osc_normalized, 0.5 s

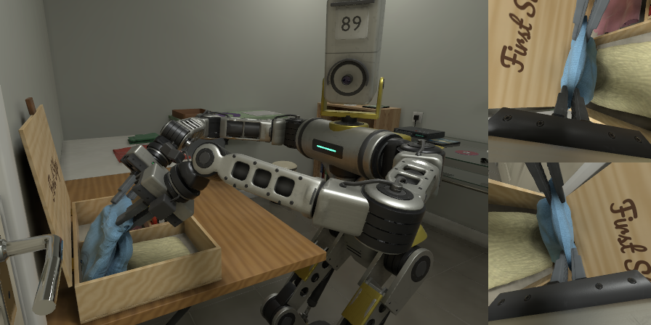R 633 -64 151, 72 37 -58, 64 -3 77, 8. L 635 47 151, 70 -41 -58, -63 3 -78, 8. Base. Camera 690 638 423, -44 -86 -27, -89 46 1

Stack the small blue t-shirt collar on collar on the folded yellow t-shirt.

[-0.086, 0.006, -0.005, -0.006, 0.021, -0.001, 0.90, -0.082, -0.002, -0.004, 0.005, 0.028, 0.002, 0.90, 0.000, 0.000, 0.000]
